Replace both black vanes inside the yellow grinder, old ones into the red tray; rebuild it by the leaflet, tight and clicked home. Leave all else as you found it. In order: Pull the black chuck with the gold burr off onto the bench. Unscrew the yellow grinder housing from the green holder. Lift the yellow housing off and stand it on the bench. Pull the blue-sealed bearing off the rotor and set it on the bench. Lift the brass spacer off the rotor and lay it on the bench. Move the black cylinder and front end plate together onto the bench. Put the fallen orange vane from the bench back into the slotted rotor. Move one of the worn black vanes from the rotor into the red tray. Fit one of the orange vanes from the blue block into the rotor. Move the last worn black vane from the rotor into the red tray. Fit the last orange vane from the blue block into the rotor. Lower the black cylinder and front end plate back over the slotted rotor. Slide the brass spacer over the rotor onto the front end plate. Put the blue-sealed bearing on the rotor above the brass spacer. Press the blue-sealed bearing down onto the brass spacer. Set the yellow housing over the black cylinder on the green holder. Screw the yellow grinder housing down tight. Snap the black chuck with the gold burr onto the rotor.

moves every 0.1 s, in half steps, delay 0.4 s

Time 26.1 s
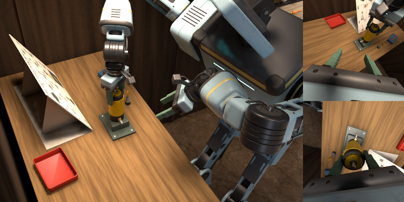C543 R478735501500600500447500415059e487636564 L518716470431571515520500598068e573651390

R499500502500386500500
R499500502502380501500e493528519
R499500502502380501500
R501500503502380501500
R501500503502380501500
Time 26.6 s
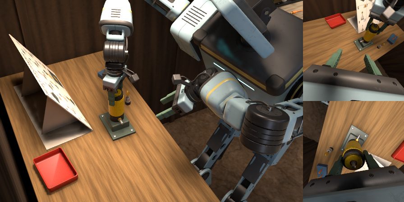C543 R478735501500600500476500403059e487637565 L518716470431571515520500598068e573651390

R499500504504380501500
R499500504504378501500
R499500504504380501500
R499500504503380503500
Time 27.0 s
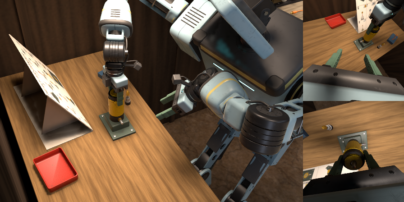C543 R478735501500600499561499421059e485643569 L518716470431571515520500598068e573651390

R499500504501380503500
R499500504501378503500e496516509
R499500504501380503500
R497500503501382503500
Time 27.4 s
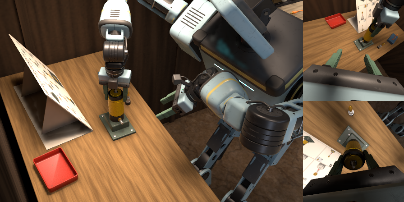C543 R478735501501600499600499499059e484646570 L518716469431571515520500598068e573651390

R497500503501384503500
R497500503501384503500
R497500503502384501500
R497500503502386501500e497518507
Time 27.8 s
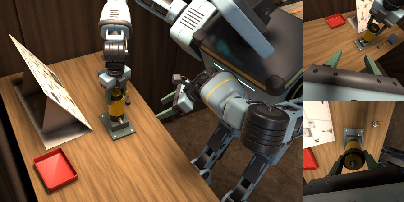C543 R478735501501600500564499577059e484649571 L518715469431571514520500598068e573651390

R497500503502386501500
R497502503502386501500
R497502503502386501500
R497502503502406501500
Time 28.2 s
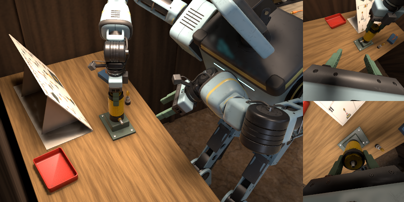C543 R478735501500600500482500598059e483650572 L518716470431571515520500598068e573651390

R497502503502452501500
R497502503502486501500
hold
hold
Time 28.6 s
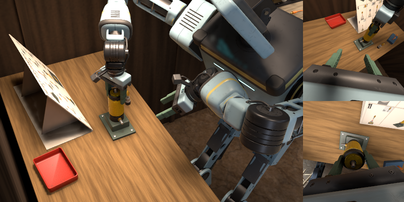C543 R478735501500600499414501551059e483653574 L518716470431571515520500598068e573651390

R497502501502502501513
hold
hold
hold
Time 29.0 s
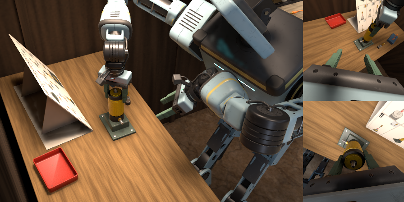C543 R478735501501600499405501531059e483653574 L518716470431571515520500598068e573651390

R500500500500522500500
R500500500499566502500
R500500500499600502500
R500498500500612500500e501496498
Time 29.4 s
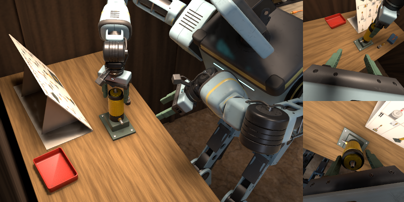C543 R478735501500600500405500532072e483653574 L518716470431571514520500598068e573651390

R500500500498616499500
R500500500498614499500
R500500500500614500500
R500500500500614500500
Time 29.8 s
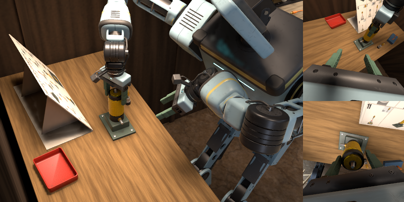C543 R478735501500600500427500568072e483652573 L518716470431571514520500598068e573651390

R500500500497616501500
R500500500497618501500e503494499
R500500500500618500500
R500500500500620500500
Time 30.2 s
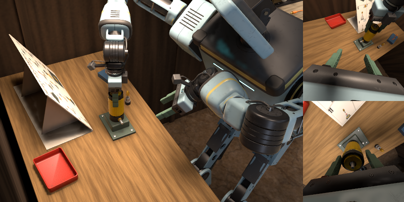C543 R478735501500600500504500600072e483650572 L518716470431571514520500598068e573651390

R501500498497620501500
R502500501498620499500e501492496
R500500500498620499500
R500500500500622500500
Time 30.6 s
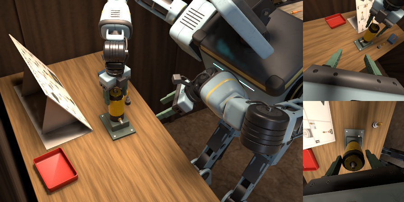C543 R478735501500600500579500562072e484648571 L518716470431571514520500598068e573651390

R500500500500620500500
R501498498499618502500
R500500500500620500500
R500500500498620499500e505486493
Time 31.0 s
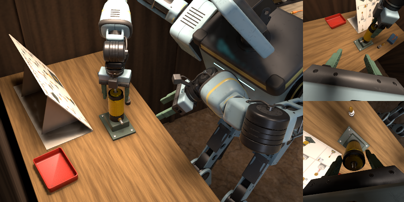C543 R478735501500600500597500476072e484645570 L518715470431571514520500598068e573651390

R500500500499620502500
R500500500500620500500
R500500500500612500460
R500500500500572500460
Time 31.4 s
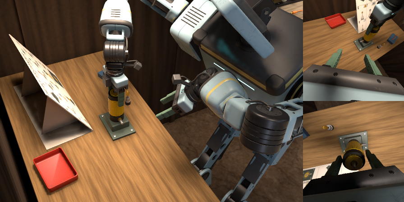C543 R478735501500600500542500409072e485641567 L518716470431571514520500598068e573651390

R502500501500524500460
R500500500
hold
R500500500500500500460
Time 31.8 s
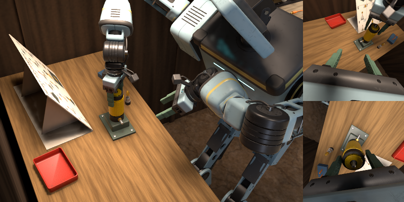C543 R478735501500600500457500410072e487637564 L518716470431571514520500598068e573651390

R500500500500492500490
R500500500500450500490
R500500500500406500490
R499500502502386501500e493528519
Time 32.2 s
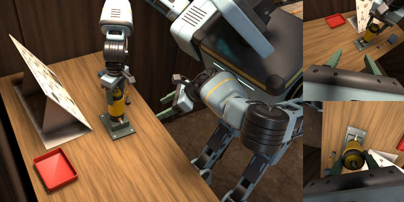C543 R478735501500600500448500415059e487636564 L518716470431571514520500598068e573651390

R501500503502380501500
R501500503502378501500
R501500503502378501500
R501500503502380501500
